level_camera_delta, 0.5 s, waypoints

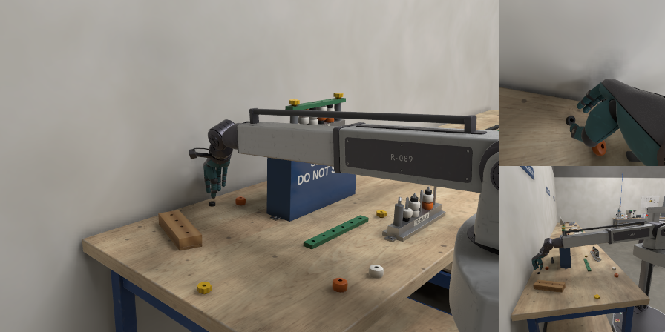R -116 479 1417, 0 100 0, -27 0 96, 32, tips 15 24 122, 21 71 123, 4 71 123, -12 71 119, -28 73 108. Base. Camera 526, 0 27 96, 100 0 0

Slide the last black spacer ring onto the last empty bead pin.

R498530500500500500493t500504500i500493500m500495500r500494500l500493500 B500500500
